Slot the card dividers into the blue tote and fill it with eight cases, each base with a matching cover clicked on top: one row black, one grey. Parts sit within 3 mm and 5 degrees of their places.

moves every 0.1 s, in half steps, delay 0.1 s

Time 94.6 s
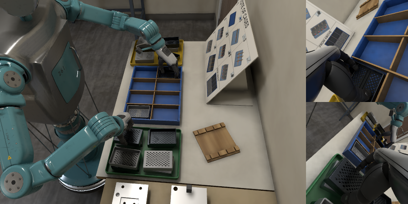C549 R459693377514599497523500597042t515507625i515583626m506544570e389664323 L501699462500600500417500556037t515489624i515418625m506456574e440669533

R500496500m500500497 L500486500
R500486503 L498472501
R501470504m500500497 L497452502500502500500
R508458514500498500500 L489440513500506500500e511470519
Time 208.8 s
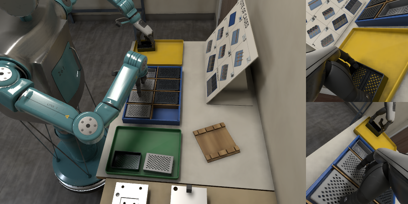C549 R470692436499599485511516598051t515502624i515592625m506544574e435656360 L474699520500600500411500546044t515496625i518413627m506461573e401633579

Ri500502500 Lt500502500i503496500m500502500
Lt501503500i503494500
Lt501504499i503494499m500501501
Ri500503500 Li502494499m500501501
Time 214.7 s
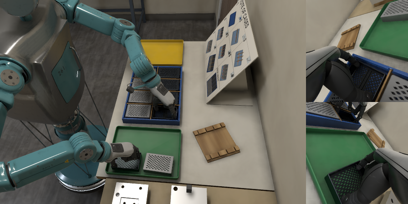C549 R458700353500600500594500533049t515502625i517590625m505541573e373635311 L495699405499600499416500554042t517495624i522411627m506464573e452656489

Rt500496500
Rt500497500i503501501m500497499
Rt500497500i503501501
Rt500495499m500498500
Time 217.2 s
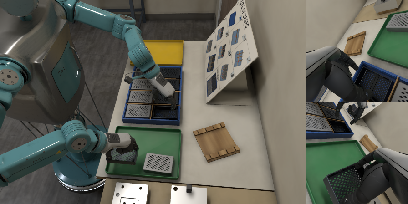C549 R457685353500600500594500533050t515498625i520590627m505536574e371631311 L495686405498600499416499554037t515489624i515418625m506456574e454650488

R505496506504500499500 L500498503496504498500t500502500i500497500
R511490515510498500500 L500492507492508496500t500508500i500492500
R519482523517498500500 L502486513487514492500t500513500i500487500
R525476531522498499500 L503480515482520488500t500513500i500488500
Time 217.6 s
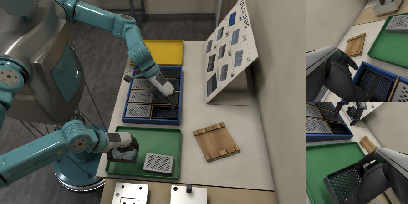C549 R459684355500600505594498534050t515498625i520590627m505536574e373632311 L495685406500600495418503558043t515493624i515413626m506456574e454651493

R528472539526498499500 L503476518479524488500i500492500
R530470542529496499500 L502474520479526488500
R532470541532496499500e531518505 L502472520477526489500e500508562
R532470544532496499500 L502474520475526489500
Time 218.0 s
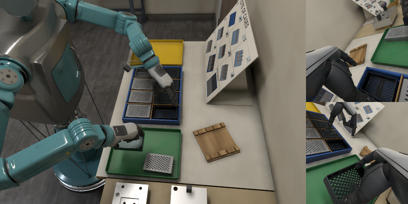C549 R465677364500597525593491535050t515498625i520590627m505536574e379637312 L496680409508598480431520570059t515504624i515403626m506456574e454654506

R533468545533496498500 L502474520475524489500
R533468545533496498500 L504474522475524489500
R533470543532496499500 L505472521474524491500
R534470544532498499500 L505472521473522493500
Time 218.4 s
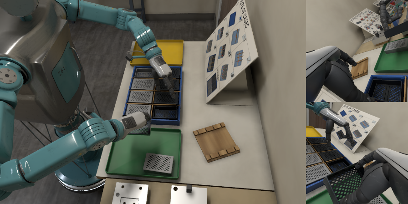C549 R472670375499588547592482534050t515498625i520590627m505536574e387642314 L496674413511591460447539575060t515504624i515403626m506456574e453657517

R533470545532498499500 L506472523471520491500
R533470545533496498500 L505472524470520489500
R533472545533496498500 L505470524469518491500
R533472545532496499500 L505468524469516491500
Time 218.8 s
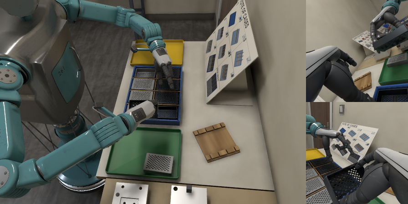C549 R479663385498574567591474532050t515498625i520590627m505536574e395649318 L497667417509580440462558572060t515504624i515403626m506456574e450659525

R533472545532498499500 L505468524467514489500
R533470545530498498500 L505468524466512490500
R534472547530496498500e538530532 L505468524466510490500
R534472547533496498500e540530535 L505468524466506490500
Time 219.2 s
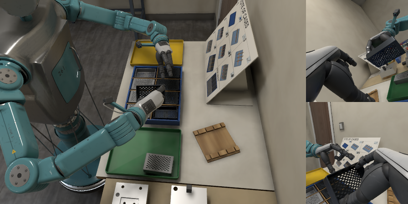C549 R486656396496557582590467527050t515498625i520590627m505536574e403656324 L498659422508562422473577558060t515504624i515403626m506456574e444669525

R534472547533498498500 L505468524465504488500
R533472545532498499500 L505468524466502487500
R534472547532496499500 L504466522467498485500
R532474548532496499500 L504468522467496485500
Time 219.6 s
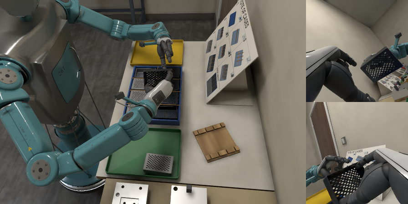C549 R493649406494535593590461521050t515498625i520590627m505536574e412663334 L499651427511539409482591537060t515504624i515403626m506456574e438679519

R531474547532498499500 L504468522468494486500
R530474545532498499500 L502468520468492486500
R529476543529498499500 L501470519471492484500
R526478540524498500500 L503474518474492484500e484516464
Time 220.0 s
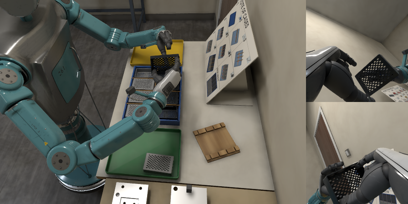C549 R500643417491513599589457513050t515498625i520590627m505536574e419670347 L500643431519515403492599514060t515504624i515403626m506456574e433685510

R521484529519498499500 L502480513479494488500e489508474
R514488519513498498500 L501488509485494493500
R505494511507500500500 L501492504
L501498502499500498500
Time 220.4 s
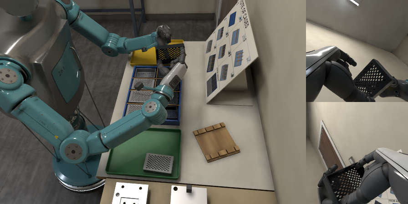C549 R504639423490500599588454509050t515498625i520590627m505536574e422672355 L501638434524500403499600500060t515504624i515403626m506456574e431686506

hold
hold
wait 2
L499498498
L498498497
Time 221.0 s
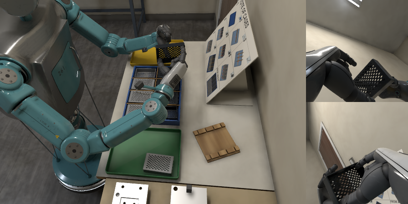C549 R504639423490500600589455509050t515498625i520590627m505536574e422672354 L501638434524500403500600500060t515504624i515403626m506456574e431686506

hold
hold
hold
L500502497496502501500t500494500i500504500
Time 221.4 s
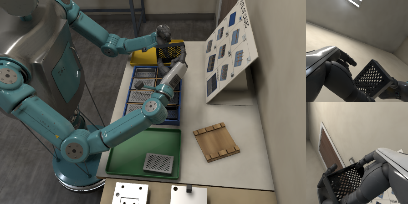C549 R504639423490500600589455509050t515498625i520590627m505536574e422672354 L501638434524500403500600500060t515504624i515403626m506456574e431686506

L500504493493502500500
L503506483493504500500i500504500
L506506478493504500500t500495500i500504500
L505502477494502499500t500495500i500504500
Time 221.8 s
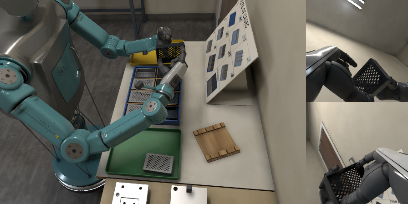C549 R504639423490500600589455509050t515498625i520590627m505536574e422672354 L501639431521495402500600495051t515498624i515408626m506456574e431686501

L503500480t500495500i500504500
L502500489t500495500i500504500
Lt500495500i500504500
Lt500501500i500504500
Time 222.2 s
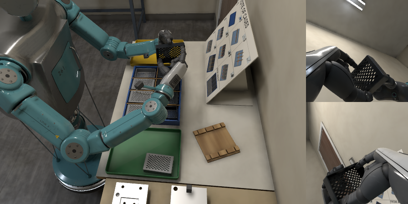C549 R504639423490500600589455509050t515498625i520590627m505536574e422672354 L502639428521494402500600494044t515493624i515413626m506456574e432685498

Lt500499500i500499500
Lt500495500i500503500m500501499
Lt500490500i500507500m500500497
Lt501489500i501510500
Lm501500497
Rt500501500i495502499m501508501 Lt501489500i501511500m501500497
R501500502t500507500i495500499 Lm500500497
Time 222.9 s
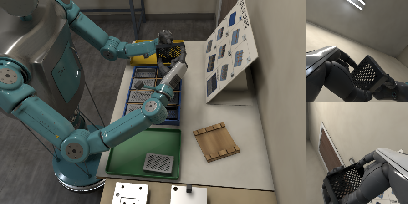C549 R504639423490500600589455509050t515498625i520590627m505536574e422672354 L502639428521494402500600494040t515491624i515414626m506456571e432685498

Rt500509500 Lt500489499m500500497
Rt500504500i498498499 Lm500500497
Rt500502499i499498499
Rt500502500i499497500 Lm500500497
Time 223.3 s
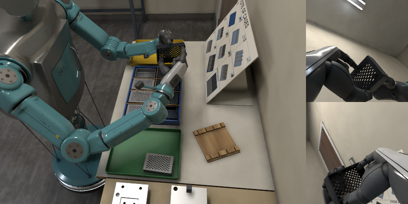C549 R504639423490500600589455509046t515505625i516588626m506544575e422672355 L502639428521494402500600494040t515491624i515415626m506456567e432685498

Rt500503500m500500499
R501500492t500508500i500493500m500500497 Lm500500497
R502500482t500511500i501490500
R502500462t500510499i501490499m500500497 L500500503
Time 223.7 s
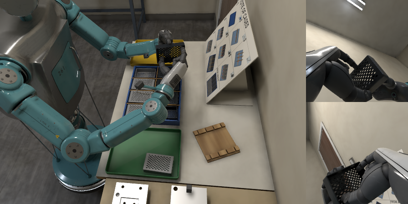C549 R504639422490500600589455509038t515510625i515583626m506544573e422672354 L502639428521494402500600494040t515490624i515415626m506456564e432685498

R503502446497498500500t500496500i500505500m500500502 L499502506503500500500
R502508437492496496500 L496508505508502501500
R499514437484492492500e503474473 L497514502516502501500
R493524446476490488500e507468473 L495520494526502499500
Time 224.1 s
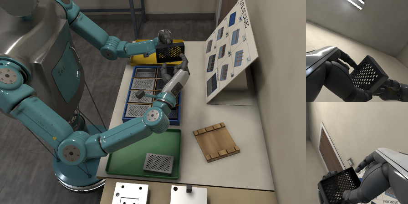C549 R504640410488504599587453512039t515510625i515584626m506544574e422669349 L501640429520498402499600498040t515490624i515415626m507456563e432685502

R489528451472488485500 L497524485533504498500
R487530455471486484500 L496526481536504499500
R488530457471486484500 L498528480537504500500
R488530459470486485500 L496530478539504499500e530466542
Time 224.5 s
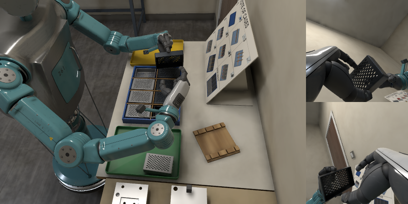C549 R502647400481526595580448530041t515509625i515586626m506544574e424662346 L500647426518522404500597522040t515490624i515415626m507456563e437681510

R487530458470486485500 L496530478539504499500
R485530459468486483500 L495528479539504499500
R484530460470486482500 L496528478539504499500
R482530461470486485500 L495530476539504499500
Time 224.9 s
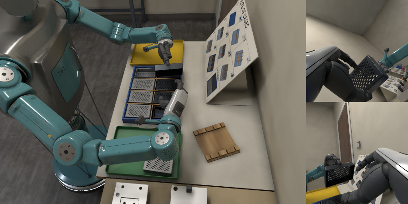C549 R499655390477549584569448549041t515508625i515586626m506544574e426655344 L500654421516548414502587549040t515490624i515415626m507456563e443673516

R480530462470486485500 L497530475539504499500
R479530461470486485500 L497530475539504499500
R480532462471486484500 L495530476539504499500
R484530460471488484500 L495530476539504499500
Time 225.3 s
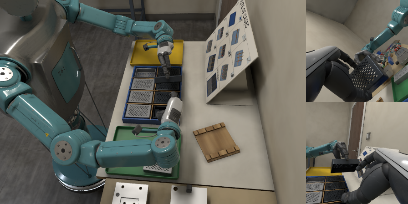C549 R495662381476568569558453567041t515508625i515586626m506544574e426651341 L499662416513571431504569572040t515490624i515415626m507456563e450663516

R485532462470488485500 L497530475539504499500
R486532461468486483500 L497532475539502499500
R488532459468486483500 L496534474539502499500
R490532458471486484500 L496538474539504499500e519452454
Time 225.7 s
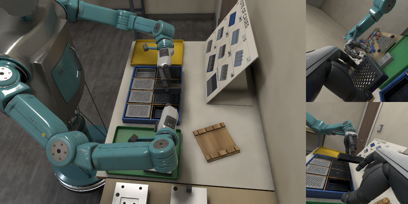C549 R492670372480585549545463581041t515508625i515586626m506544574e425648338 L498669412512588454506546589040t515490624i515415626m507456563e455653509

R488532457471486484500 L496540474539504499500
R491534457470488485500 L496542474539504499500
R491536457470486485500 L496542474537504500500
R490540458471486484500e483496480 L496542474536504499500
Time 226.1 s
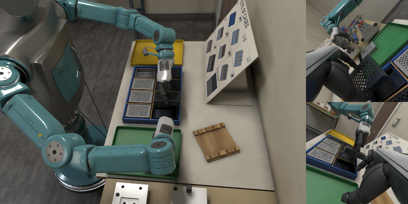C549 R490677362487595528533478592041t515508625i515586626m506544574e423647336 L497679407511597480509519598040t515490624i515415626m507456563e457645496

R488544459471488484500 L495538476533504498500e495464427
R488548462472488485500 L496526481526502499500e492468441
R487548468476488488500 L499514488516500498500e492478461
R490538480483492490500 L499508496507500500500
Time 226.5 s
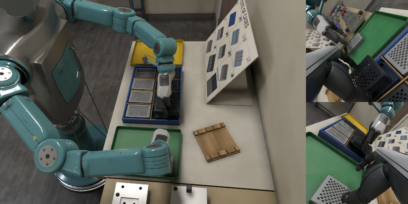C549 R488687352496600507522494597041t515508625i515586626m506544574e418648331 L496686403511599502511497599040t515490624i515415626m507456563e455639483

R495524486488496494500
R496514495
hold
hold
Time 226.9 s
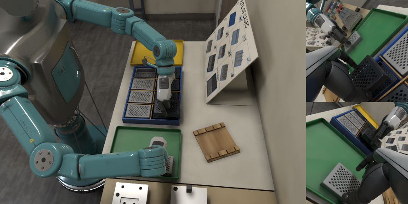C549 R487692350500600500519500598041t515508625i515586626m506544574e416649330 L496687403511599504511495599040t515490624i515415626m507456563e455639483

hold
hold
Le496518495
Le491528491
Le490528490
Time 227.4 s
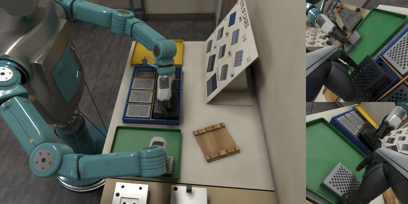C549 R487692350500600500519500598041t515508625i515586626m506544574e416649330 L496687403511599503511495599040t515490624i515415626m507456563e454642482

Le489526488
Le489526485
Le491522487
hold
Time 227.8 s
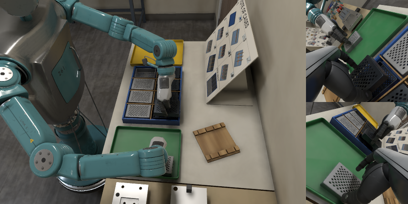C549 R487692350500600500519500598041t515508625i515586626m506544574e416649330 L496687403511599503511496599040t515490624i515415626m507456563e452647479

hold
hold
hold
Rt500495500i500505500 L497506500503500500500t502489500m500499499
R502502499t500494500 L494512502504500502500
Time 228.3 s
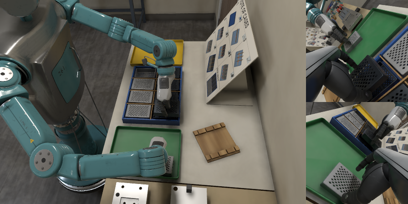C549 R487692350500600500519500598043t515508625i515587626m506544574e416649330 L496687403511599504511495599040t515490624i515415626m507456563e452647479

R502508499 L492514503507500503500
R500514500i500502500 L492516503e504496499
R498518501 L496512501503500500500e504494502
R500520503 L498510501e504496505
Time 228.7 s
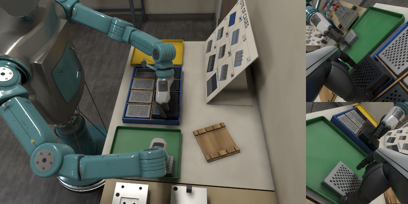C549 R487695349500600500519500598050t515503625i515591626m506544574e416650331 L495690404510599508511491599040t517490625i515415626m506455562e452647479

R502516506 L500508500t499490499e502494503
R501510509 Le502494503
R500506507 L500502503
R501506504 L498502504
